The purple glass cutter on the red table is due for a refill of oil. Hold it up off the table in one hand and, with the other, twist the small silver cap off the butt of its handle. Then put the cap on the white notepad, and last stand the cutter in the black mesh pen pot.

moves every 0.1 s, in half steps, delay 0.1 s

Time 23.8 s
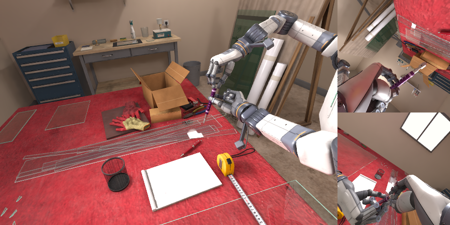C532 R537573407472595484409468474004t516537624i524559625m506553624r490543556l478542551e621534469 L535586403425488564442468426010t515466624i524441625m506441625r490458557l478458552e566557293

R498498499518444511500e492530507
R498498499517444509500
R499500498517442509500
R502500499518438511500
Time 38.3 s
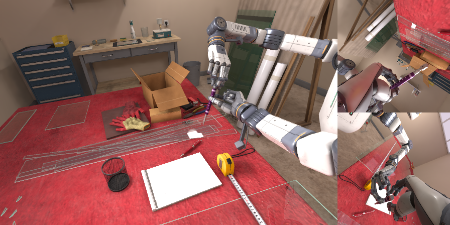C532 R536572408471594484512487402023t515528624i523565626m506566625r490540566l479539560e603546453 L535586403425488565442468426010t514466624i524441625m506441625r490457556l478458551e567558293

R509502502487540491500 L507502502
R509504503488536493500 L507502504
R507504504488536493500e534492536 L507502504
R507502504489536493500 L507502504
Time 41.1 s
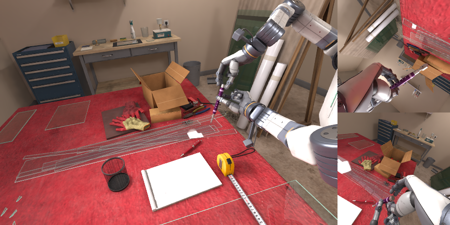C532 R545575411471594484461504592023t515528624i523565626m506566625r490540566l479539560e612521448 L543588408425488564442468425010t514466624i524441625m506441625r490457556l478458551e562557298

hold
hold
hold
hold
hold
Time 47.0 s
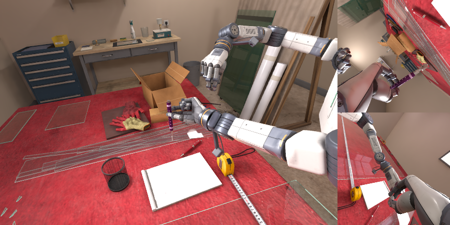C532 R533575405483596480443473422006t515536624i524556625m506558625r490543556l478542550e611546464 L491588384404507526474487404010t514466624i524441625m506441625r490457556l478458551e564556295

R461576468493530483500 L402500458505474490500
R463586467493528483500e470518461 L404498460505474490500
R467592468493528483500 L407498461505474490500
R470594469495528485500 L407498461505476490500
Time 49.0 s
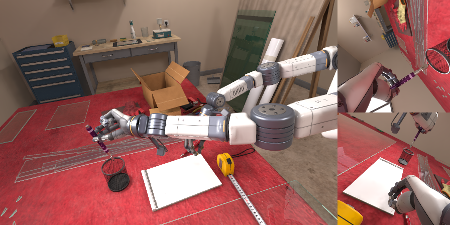C532 R516636385503596473405495470006t515536624i524556625m506558625r490543556l478542550e597576432 L435588359406526477524499403010t514466624i523441625m506441625r490457556l478458551e548563326

R500520500
R500518500
R500512500
hold
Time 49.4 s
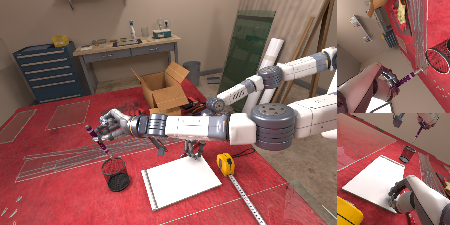C532 R516641385503596473405495470006t515536624i524556625m506558625r490543556l478542550e597579429 L435588359406526477524499403010t514466624i523441625m506441625r490457556l478458551e548563326

R500504500
R500504500500500500500
hold
Rt499505499i499497499m500498499
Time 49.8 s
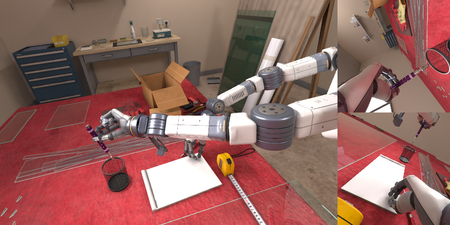C532 R515641385503596473405494470005t515536624i524556625m506557625r490543556l478542550e598580428 L435588359406526477524499403010t514466624i523441625m506441625r490457556l478458551e548563326

Rt499500500i500499500m500500501
Rt500498500i500502500m500502500
Rt500497500i500505500m500505500
Rt500493500i501510500m500510501r500499502l500499501
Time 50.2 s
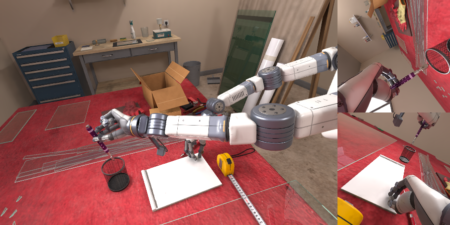C532 R515641385503596473405494470008t515534625i524557625m506557625r490543556l478542550e598580428 L435588359406526477524499403010t514466624i523441625m506441625r490457556l478458551e548563326

Rt500492500i500510500m500510501r500497503l501498505
Rt500491500i499506500m500509501r500499505l500499504
Rt499493500i499501500m500507501r500499503l501498504
R501498502r500501504l500499504 L500520500
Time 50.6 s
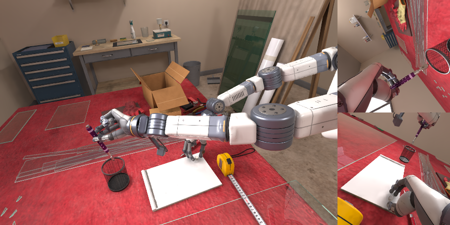C532 R515641385503596473405494470022t515529624i524566625m506566625r490541558l478540553e598580428 L435588359406526477524499403010t514466624i523441625m506441625r490457556l478458551e548563326

R501490502t499498500m500501501r500499506l501499505 L502554501
R503478503t500505500i500499500m500498500r500499504l500500503 L507580502
R508470506t501511498i500497499m500495498r500499500l501500499 L511586503
R516464510t500501500i500499500m500498499r500500501l500500501 L513580502
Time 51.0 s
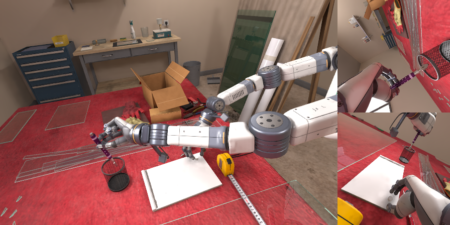C532 R516639385503596473405495470028t515525624i524566625m506570626r490540565l479539559e597578431 L436598360406526477523499403010t514466624i523441625m506441625r490457556l478458551e549571328

R529460512t500503499i500498499m500497499r500501500l501500500e512484561 L511568503
R542456515t500498501i500501501m500501501r500500502l500500501e521492571 L509552502
R551450518t500504500i500499500m500499500r500500499l500500499e527486576 L508540500500500500500
R558448518t501507498i499497499m500497499r500500497l500500497e527478571 L506528500
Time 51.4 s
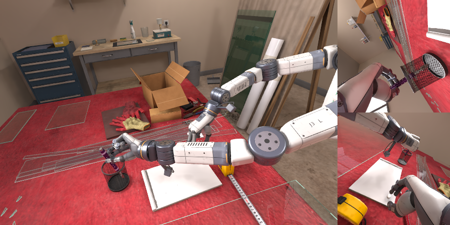C532 R520631387503596473405494470020t515530623i524564625m506566624r490541565l479539559e600575444 L438612360406525477523499403010t514466624i523441625m506441625r490457556l478458551e552584333

R561448517t500497500i500502500m500499500r500500501l500500501 L504522501
R550460514r500500502 L502514501
R525480507l500500502
R506496500499500498500t500497501m500501501 L500506500
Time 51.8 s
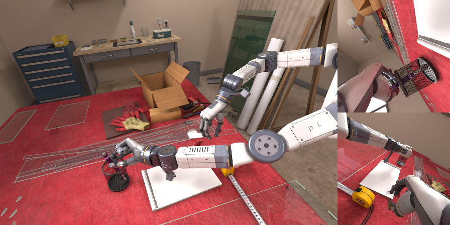C532 R533619392502596473405494470020t515530623i524565625m506565625r490540566l478539559e606570457 L439618360406525477523500403010t514466624i523441625m506440625r490457556l478458551e553586335

hold
hold
hold
Lt503487496i499507498m499506498
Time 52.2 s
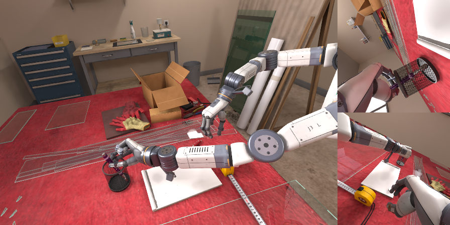C532 R534619392503596473405494471024t515527624i524566625m506567625r490540566l478539560e606570458 L439618360406525477523500403010t513466624i523441625m506440625r490457556l478458551e553586336

Lt501494499i500503499m500503499
R500500500 Lt500501500i500499500m500499500
Lt500503500i500497500m500497500
Lt500504500i500495500m500495500
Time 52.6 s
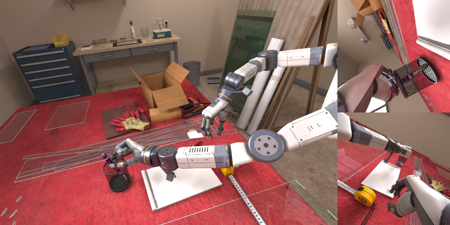C532 R534619392503596473405494471024t515527624i524566625m506567626r490540566l478539560e606570458 L439618360406525477523500403012t513467625i523441625m506440626r490457556l478458551e553586336

Lt501511500i500488500m500489500r500502503l501501503
Lt501509500i500490500m500491500r500501503
Lt501506500i500492500m500495500r500502506l501502506
Lt501502500i501496500
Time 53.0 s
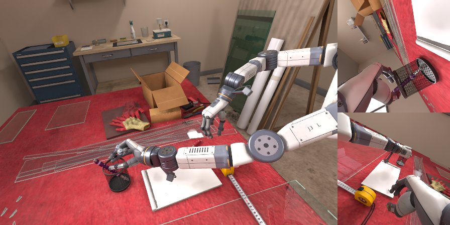C532 R534619392503596473405494470024t515527624i524566625m506567625r490540566l478539560e606570458 L440618360406525477523499403031t514476625i523431625m506430625r490458558l478459553e553587336

Li501497500l500500503
Lt501500500r500500502l500500502
L508494500r500500502
L520486504r500500502l500500502
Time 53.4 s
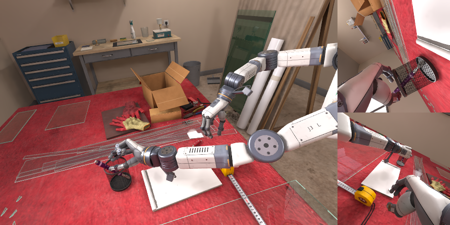C532 R534619392503596473405494470024t515527624i524566625m506567626r490540566l478539560e606570458 L439618360406525477523500403035t515478624i524428625m506429625r490459563l478460557e553587336

L526482509i500501500r500500502l501500501
L526482511l501500501
L525484507i500502500
L528482504500500500500
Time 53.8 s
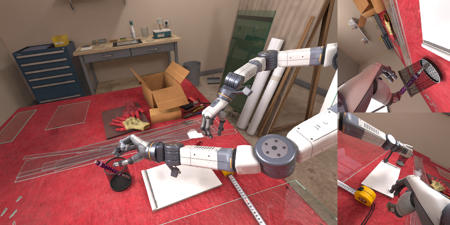C532 R534619392503596473405494470024t515527624i524566625m506567625r490540566l478539560e606570458 L444615362406525477523499403035t515478624i524428625m506429625r490459565l479461559e553582323

L538464509r500501501
L548448513e504428451
L545452510e507436460
L536464508e505452475
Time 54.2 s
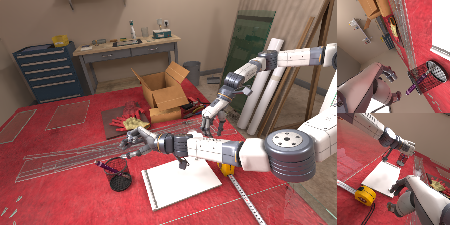C532 R534619392503596473405495470024t515527624i524566625m506567626r490540566l478539560e606570458 L453607364406525477524500403034t515478624i524429625m506429625r490460566l479461559e554570313

L530468510e504450484
Re500500500 L530466510e502442493
L520476504e501454498
L508490500e499478502
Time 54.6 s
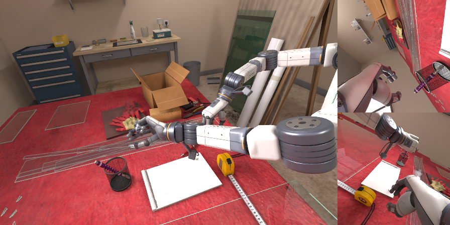C532 R534619392503596473405494470024t515527624i524566625m506567626r490540566l478539560e606570458 L460599365406526477523500403034t515478624i524429625m506429625r490460566l479461559e554558309

hold
hold
hold
hold
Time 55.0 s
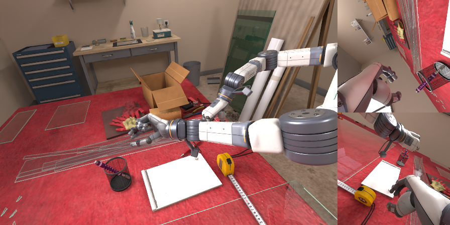C532 R534619392503596473405495470024t515527624i524566625m506567626r490540566l478539560e606570458 L461598365406526477524499403034t515478624i524429625m506429625r490460566l479461559e554555309

hold
hold
hold
hold
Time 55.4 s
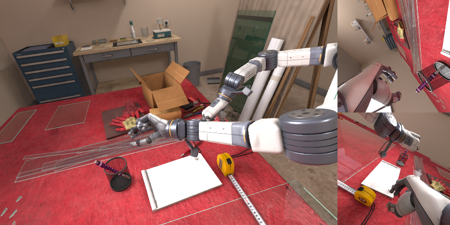C532 R534619392503596473405494470024t515527624i524566625m506567626r490540566l478539560e606570458 L461598365406526477524499403034t515478624i524429625m506429625r490460566l479461559e554555309

hold
hold
hold
hold
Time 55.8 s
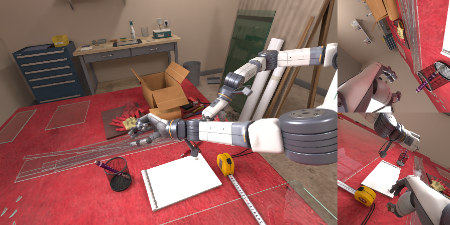C532 R534619392503596473405494470024t515527624i524566625m506567626r490540566l478539560e606570458 L461598365406526477524499403034t515478624i524429625m506429625r490460566l479461559e554555309

done
